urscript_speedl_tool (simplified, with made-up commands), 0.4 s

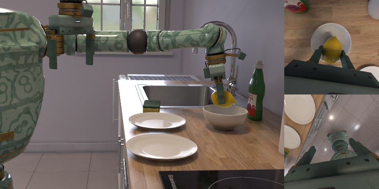R -181 119 929, 0 100 0, -64 0 -77, 110. L 274 260 1165, 20 98 -3, -20 1 -98, 55. Camera 367, 1 21 98, 100 -2 0

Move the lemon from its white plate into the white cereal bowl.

right: speedl(in_tool([0.000, 0.000, 0.000, 0.00, 0.00, 0.00]), a=5)
right: rq_move(0)
left: speedl(in_tool([-0.006, -0.007, 0.127, -0.02, 0.01, 0.02]), a=5)
left: rq_move(134)
